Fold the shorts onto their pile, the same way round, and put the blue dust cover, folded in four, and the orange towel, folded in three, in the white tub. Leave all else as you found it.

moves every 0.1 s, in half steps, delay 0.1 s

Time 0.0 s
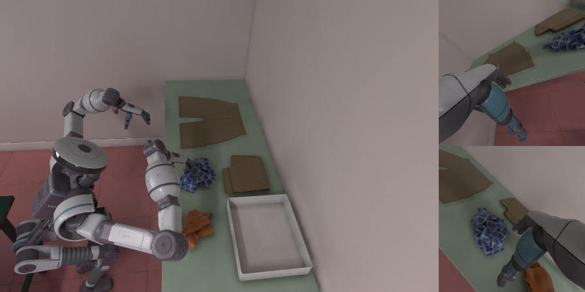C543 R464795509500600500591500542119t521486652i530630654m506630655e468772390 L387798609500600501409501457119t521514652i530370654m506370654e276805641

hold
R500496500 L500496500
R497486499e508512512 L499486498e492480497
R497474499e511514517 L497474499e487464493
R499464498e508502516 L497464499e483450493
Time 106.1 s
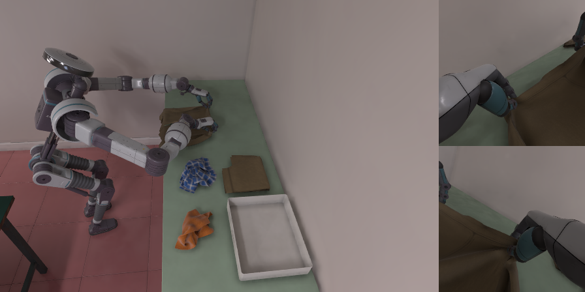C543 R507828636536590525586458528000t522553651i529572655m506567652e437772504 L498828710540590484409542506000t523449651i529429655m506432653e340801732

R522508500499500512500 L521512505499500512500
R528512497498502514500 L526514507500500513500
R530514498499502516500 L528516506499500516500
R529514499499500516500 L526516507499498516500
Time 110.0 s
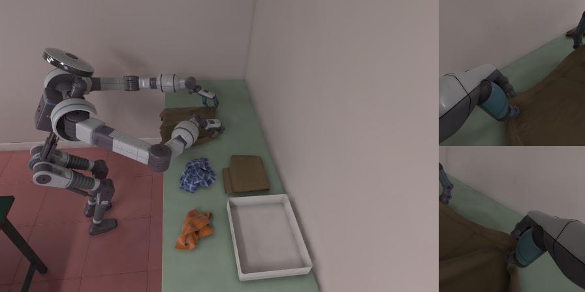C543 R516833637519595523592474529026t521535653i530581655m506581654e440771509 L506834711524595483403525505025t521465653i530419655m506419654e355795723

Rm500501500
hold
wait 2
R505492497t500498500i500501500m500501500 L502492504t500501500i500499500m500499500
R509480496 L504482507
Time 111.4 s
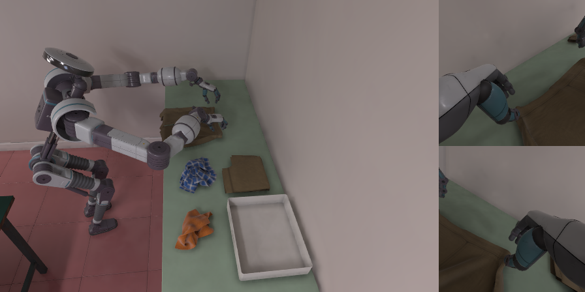C543 R517819632516596521593478530041t521527653i530589655m506589655e440763506 L506819716521596484403522506041t521472653i530411655m506411655e357787724

R457460472490496512500t500497500i500503500m500503500e493468472 L450460525504504513500t500504500i500497500m500497500
R445464467490496512500t500499500i500501500m500501500e489472470 L438464524504504513500t500501500i500499500m500499500
R437466464491496513500t500497500i500502500m500502500e486474462 L430468526505504515500t500503500i500498500m500498500
R436466463491496513500t500499500i500501500m500501500e485476465 L428466525505506515500t500501500i500499500m500499500
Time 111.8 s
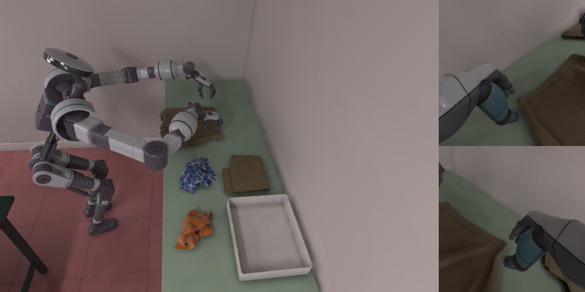C543 R507811626508599515593487534046t521525653i530592655m506591655e438758501 L494811722511599487401512510046t521475653i530409655m506408655e352782731

R434480462489496514500t500497500i500502500m500502500e485482465 L424482522505506515500t500503500i500498500m500498500
R436482465490496512500t500499500i500501500m500501500e485482470 L428480522504504513500t500501500i500499500m500499500
R436494467491494509500t500498500i500501500m500502500e483490466 L429494520504506512500t500502500i500498500m500498500
R440496470494492505500i500501500e481492462 L435494517503508505500i500499500m500499500
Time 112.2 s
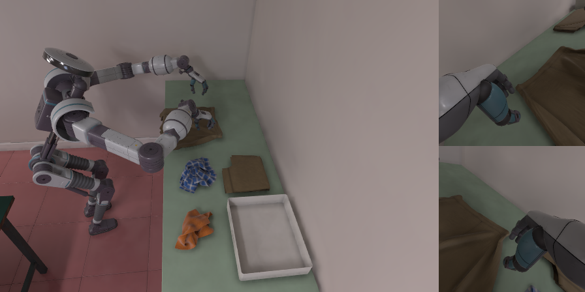C543 R492806618499600509593497537050t521523653i530593655m506593655e434753493 L478806727501600491401502513050t521477653i530407655m506407655e342778739

R441502467495492503500e479496463 L435502513504510503500e446502531
R442498469494490501500 L434500511504510503500
R439498468495490498500 L434496511503510501500
R436504467496490500500 L431504510504510500500
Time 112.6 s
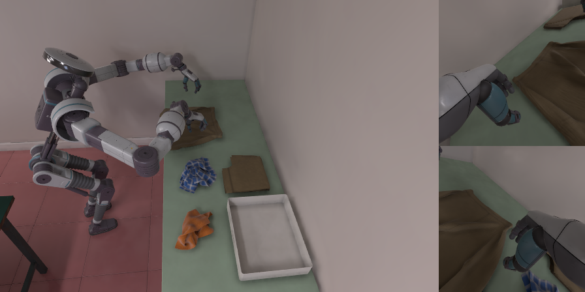C543 R479806611498600505590499543052t521522653i530594655m506595655e430752485 L464806730499600495402500520052t521478653i530406655m506406655e331778746

R437500469496490500500 L433500509504510500500
R438500471496492500500 L433500509503510501500
R442500473496492500500e477492467 L437500507503508501500
R447500475496492500500 L443498506502508499500
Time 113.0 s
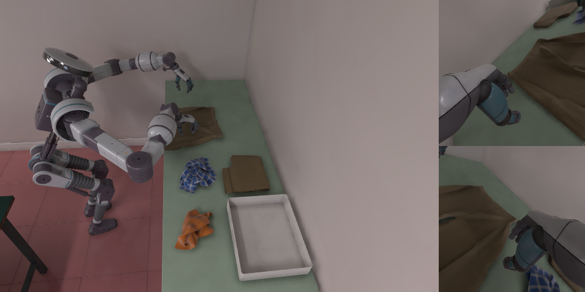C543 R466806604499600502587500549052t521522653i530594655m506595655e424753476 L449806732500600498404500527052t521478653i530406655m506406655e317779751

R459500480497494499500 L454500503502506499500
R469502487497496499500 L469502500501504502500e471492510
R485500492 L485500501
hold
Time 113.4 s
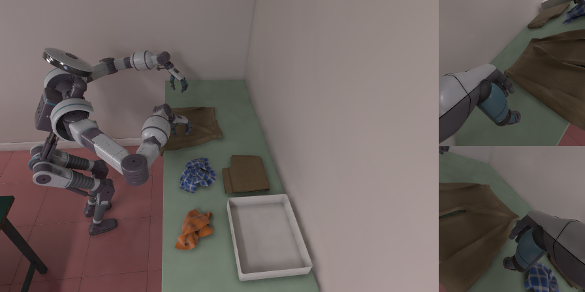C543 R457806600501600500585499553052t521522653i530594655m506595655e420752471 L440806733500600500405500531052t521478653i530406655m506406655e307779754

hold
L502500499500500500500
Rt500499500i500501500m500501500 Lt500501500i500499500m500499500
R499500503 L499500494500498500500
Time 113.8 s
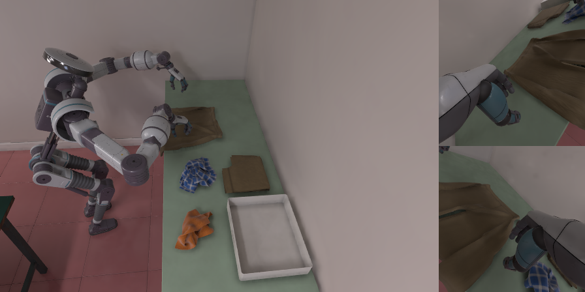C543 R457806600500600500585500553052t521522653i530594655m506595655e420752471 L440806733500600500405500531052t521478653i530406655m506406655e307778755

R497502504500502500500 L500502487500494500500
R496504506500506500500t500497500i500503500m500503500 L500506478500488500500t500503500i500497500m500497500
R496506509500508500500t500499500i500501500m500501500 L501508470500484500500t500501500i500499500m500499500
R494510510500510500500t500496500i500504500m500504500 L501512466500482500500t500504500i500496500m500496500
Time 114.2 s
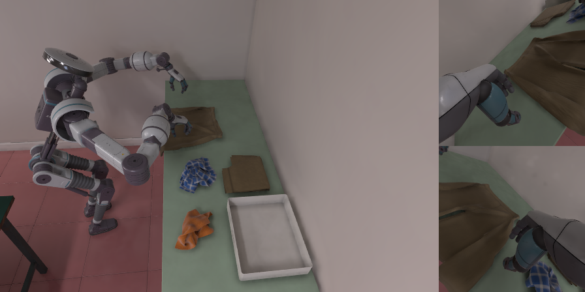C543 R457806601500600500586500550056t521520653i530596655m506597655e420752472 L440807729500600500403500525056t521480653i530404655m505403655e307779755

R491516509500510500500t500499500i500501500m500501500 L500514464500482500500t500501500i500499500m500499500
R494520510500510500500t500496500i500504500m500504500 L498520465500482500500t500504500i500496500m500496500
R494522510500510500500t501499500i500501500m501500500 L498524465500480500500t501501500i500499500m500499500
R494526510500510500500t501496500i500504500m500503500 L501526466500480500500t501504500i500496500m500496500
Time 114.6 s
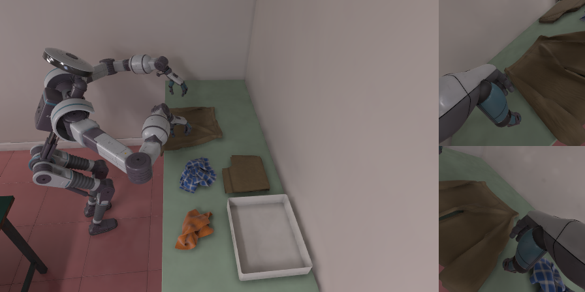C543 R455810603500600500590500544062t521517653i530599655m506600655e423753475 L440810722500600500401500511062t521483653i530401655m505400655e307780754

R496528509500510500500t500499500i500501500m500501500 L502528468500480500500t500501500i500499500m500499500
R496530509500510500500t500496500i500504500m500504500e513502516 L501530470500480500500t500504500i500496500m500496500
R496532509500510500500t500499500i500501500m500501500e513508521 L501532470500482500500t500501500i500499500m500499500
R497534508500510500500t500496500i500504500m500504500e512512519 L502534472500482500500t500505500i500496500m500496500
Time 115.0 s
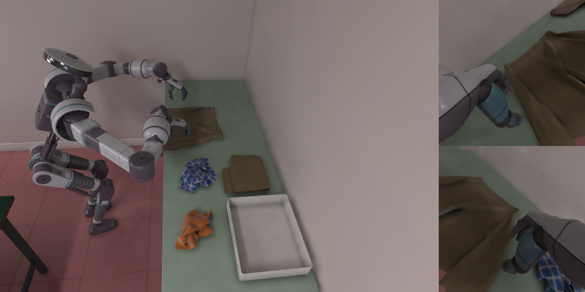C543 R454816605500600500593500537068t521514653i530602655m506602655e426755479 L440817715500600500400500495068t521486653i530398655m505397655e308784753

R499536507500510500500t500498500i500501500m500501500 L502534472502480499500t500502500i500499500m500499500
R497538508500510500500t500495500i500504500m500504500 L501536475503482501500t500505500i500496500m500496500
R497540508500510500500t500498500i500501500m500501500 L502536477500484500500t500501500i500499500m500499500e512514492
R499544507500508500500t500496500i500504500m500504500 L502542481500488500500t500504500i500496500m500496500
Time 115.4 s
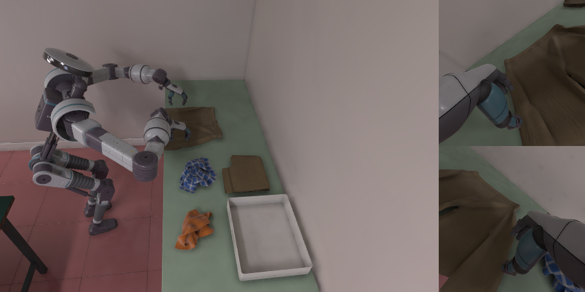C543 R454824607500600500596500529074t521511653i530606655m506606655e428758483 L441824709500600500402500481075t521490653i530394655m505394655e310788751

R499544507500506500500t500498500i500502500m500502500 L501542484500490500500t500502500i500498500m500499500
R500538504500504500500t500495500i500505500m500505500 L503534487500492500500t500505500i500495500m500495500
R499528503500504500500t500493500i500507500m500507500 L503526492t500507500i500493500m500493500
R498514501t500490500i500509500m500509500 L500512496t500510500i500491500m501490500
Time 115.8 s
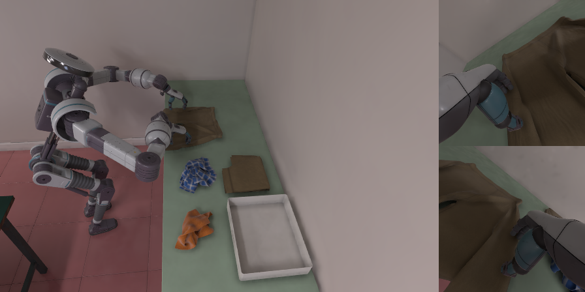C543 R454833608500600500597500525083t521506653i530610655m506610655e430762486 L441832706500600500403500474083t521493653i530390655m505390655e311792749

Rt500493500 L499504498t500507500
hold
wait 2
R502502499
L500502500
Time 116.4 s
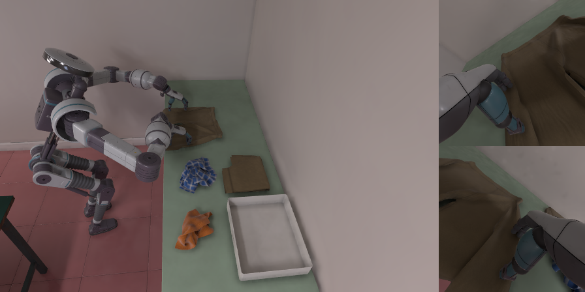C543 R453834608500600500597500525099t521498653i530617655m506617655e430763486 L441833706500600500403500475099t521502653i530383655m506382655e311793749

R500504500 L500504500
L500504500
R501504502 L500504500
L500504500
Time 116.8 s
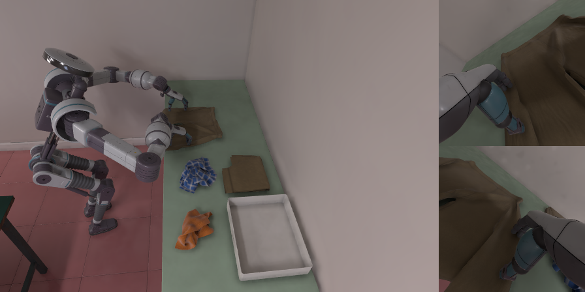C543 R453835608500600500597500525099t521498653i530617655m506617655e430763486 L441834706500600500403500475099t521502653i530383655m506382655e311794749

R500504500 L500504500
hold
R500504500 L500504500
R500504500
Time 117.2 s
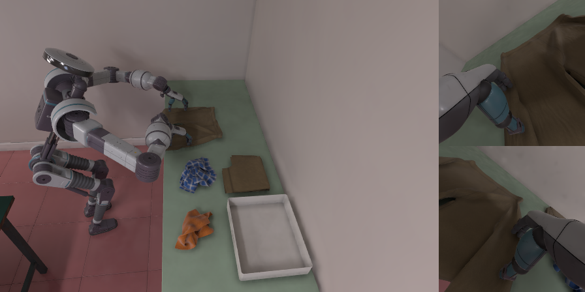C543 R454835608500600500597500525099t521498653i530617655m506617655e430764487 L441834706500600500403500475099t521502653i530383655m506382655e311794749

L500504500
R500504500 L500504500
Rm500501500
hold
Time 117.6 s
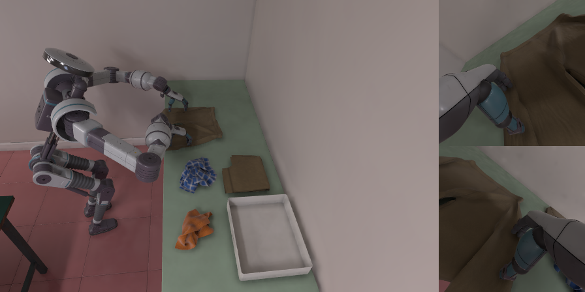C543 R454836608500600500597500525099t521498653i530617655m506618655e430764487 L441835706500600500403500475099t521502653i530383655m506382655e311794749

Lm499500500
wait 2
R499502498m500499500 L498502505
R500502496 L498502510m500500499
R501502493 L499502516500498500500
R500502491 L497502521
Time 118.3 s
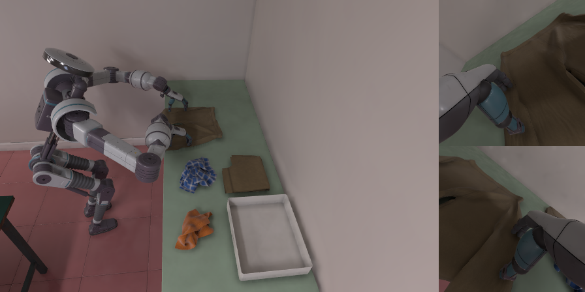C543 R454836608500600500597500525099t521498653i530617655m506618655e430764486 L441835707500600500403500475099t521502653i530383655m506382654e311794749

R500502491 L496502524
R502502490 L496502527
R504504489 L496502529i499499500
R503504487 L498502528m500499501
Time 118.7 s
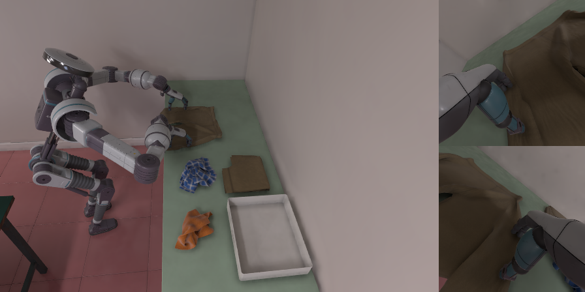C543 R454836606500600500597500525099t521498653i530617655m506618655e429764484 L440835712500600500403500474099t521502653i530383655m506383654e308794750

R501504488 L497502526m500500501
R502502490 L497502526
R502502490 L497502526
R501504488 L498502528t500496501i500502501m500501500
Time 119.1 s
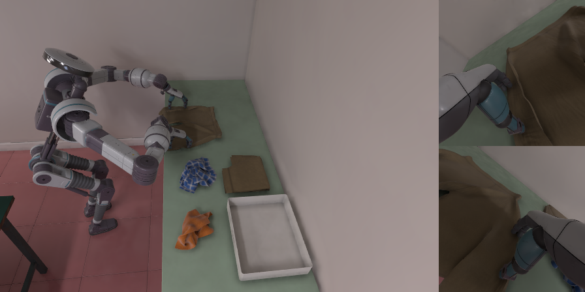C543 R454837603500600500597500525099t521498653i530617655m506618655e427764482 L440836717500600500403500474100t522502653i529382655m506382655e306793751

R503504487 L496502527t500494501i500504501m500502500
R503502487 L496502527
R503502487 L497502526t500495500i500503500m500502500
R501504488 L498504528
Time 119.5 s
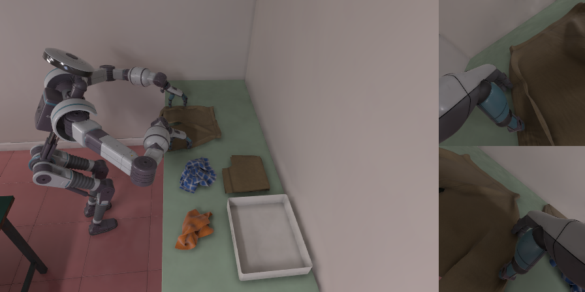C543 R454837601499600500597501525099t522498653i530617655m506618655e426764480 L439836723500600500403500474093t522498654i530384656m506384655e303792751

R501504488 L498504528t499498500
R501502488 L496502529t498500500m500501500
R502502490 L496502529t497507499i500496499m500497500
R502502490t499499499i499500499 L496502529
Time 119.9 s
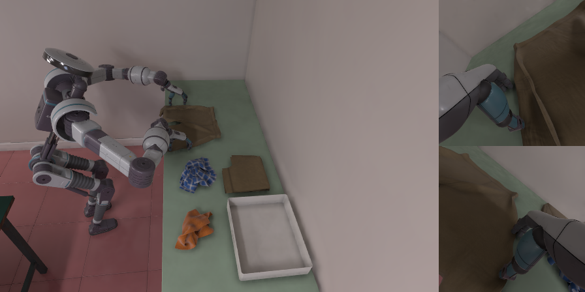C543 R455837598500600500597500525099t522498653i530618655m506618655e424764477 L438836729500600500404500474090t523496654i530386656m506385655e301791752

R503502487 L497502526m500496500
R503504487 L497502526t500501500
R501502488 L497504526
R501502488 L497504526
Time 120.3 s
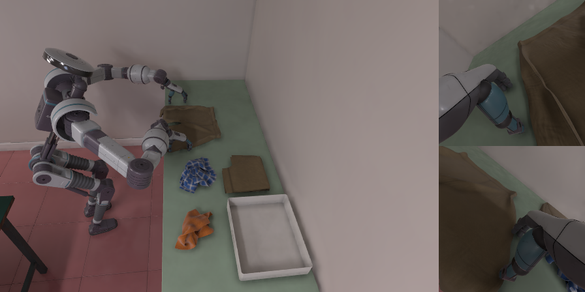C543 R455838596500600500597500525099t521498653i530618654m506618654e422763475 L438836735501600500403501474100t521502653i530382655m506381654e299791753

R501504488 L496502527
R502504490t500500501i500500501 L496504527
R502504490 L497504526m500501500
R502502490 L499504521m499501500
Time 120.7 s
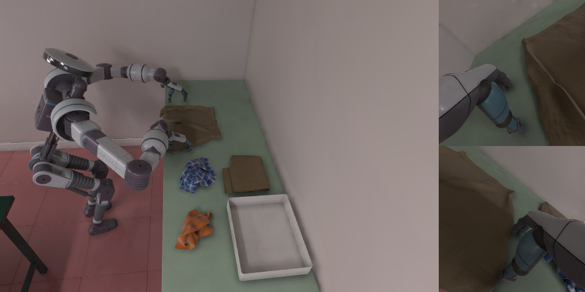C543 R455838594500600500597500525100t521497653i529618654m506618654e421763473 L437836740501600500403501474100t521502654i530382655m506381654e297790753

R503504492m499500500 L499504516
R502504495 L499504512m499501500
L499504507
hold
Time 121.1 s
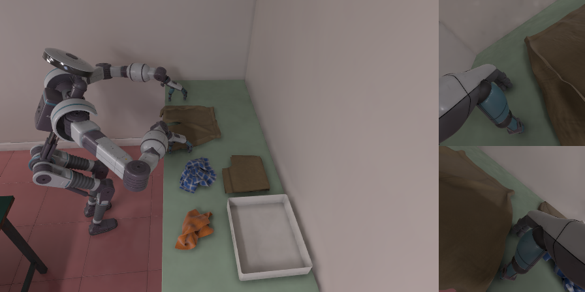C543 R455838592500600500597500525100t521498654i529618655m506618654e419763471 L436836744501600500403501474099t521502654i530382655m506381654e297790754

hold
Lm499501501
hold
Rm499500501
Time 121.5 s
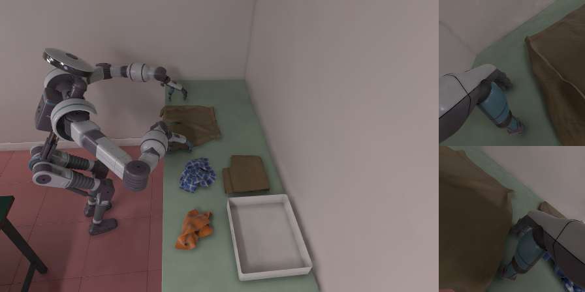C543 R455838592500600500597500525100t521498654i529618655m506618654e419763471 L436836744501600500403501474099t521502654i530382655m506382654e296790754

Rt500499500i500501500m499499501 Lt500501500
R502500499t501500500m500499501 L500500500499502503500i500501500m500501500
R503494501t500504500i500498500m500498500 L498492496499508503500t500496500i500503500m500502500
R503486501t500511501i500494501m500496500 L499482494500514500500t500489501i500507501m500504500
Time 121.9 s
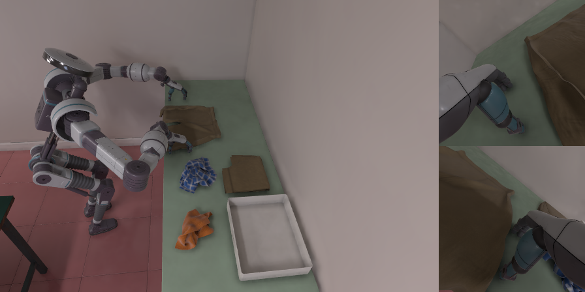C543 R455838592500600500597500525101t521497654i529619655m506618655e419763471 L436836744501600500403501475100t521503654i530383655m505382655e297790754

R504476503t500518501i500488501m500493499 L498470492500520500500t501481501i500512501m500507500
R504470503t501516501i500489501m500493500 L495464489500524500500t501483501i500511501m500507500
R506468504t500495499i500503499m500501500 L496462487498528501500t500506499i500498499m500501500
R506472504t500490498i500505498m500501500 L496466487498530501500t499508499i500496499m500502500
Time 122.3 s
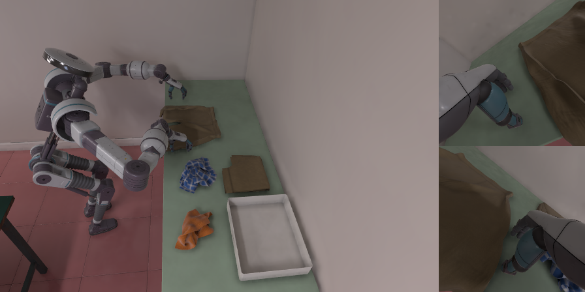C543 R456833592500600500597500525075t522514655i529607656m506611654e419762471 L436831743500600501401501489073t522485655i530394656m506389655e296787755

R509474504t500492499i500507499m500501500 L497472486498530501500t499504499i500498499
R509476504i500499500m500498500 L496480484501528502500t500492500i500506500m500504500
R509478504i501500500m500499500 L496488484500528500500t500501500i500502500e507490501
R510480506i500501500 L495492482498530501500t500500499i500501500m500503500
